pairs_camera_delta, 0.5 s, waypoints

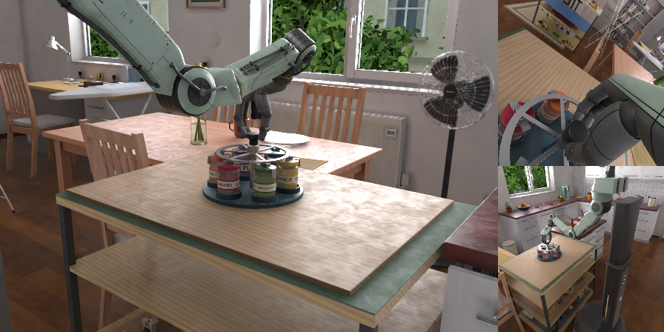R 13 -90 1335, -1 96 28, -74 -20 65, 35, tips 21 28 149, 30 82 150, 9 82 150, -13 48 80. Base. Camera 457, 1 -96 -27

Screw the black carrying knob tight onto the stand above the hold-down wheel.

position x=-1 y=-1 z=-1 rotation rx=-0.5 ry=+0.2 rz=-0.1 grip=-18 thumb thumb_x=+1 thumb_y=+20 thumb_z=-5 index index_x=-1 index_y=-11 index_z=-3 middle middle_x=-1 middle_y=-11 middle_z=-3 ring ring_x=+0 ring_y=+0 ring_z=-6 | base forward=+0 left=+0 turn_left=+0.0
